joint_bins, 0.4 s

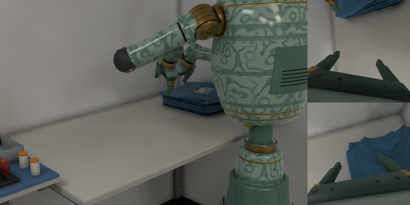R joints 48 -15 -32 55 24 -78 39, 621 53 135, 54 18 -82, 32 -95 0, 110. L joints 45 58 -63 134 61 -99 13, 418 230 185, 53 -1 -85, -85 -6 -53, 110. Torso joints 407. Base. Camera -1266 1029 614, 88 -39 -27, -41 -91 -2

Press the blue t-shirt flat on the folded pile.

132 126 125 116 125 138 127 255 128 128 128 128 128 128 128 255 128 128 128 128
